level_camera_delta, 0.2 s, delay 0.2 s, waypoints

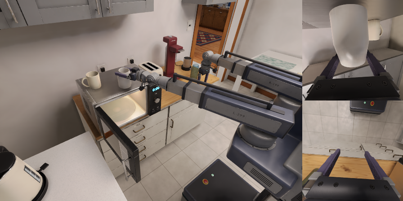R 408 671 1097, 0 100 0, -81 0 -59, 80. L -185 455 898, -82 9 56, -57 0 -82, 73. Camera 1636, 0 61 79, 100 0 0

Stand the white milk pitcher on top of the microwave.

R500500500 L476503516500500500490
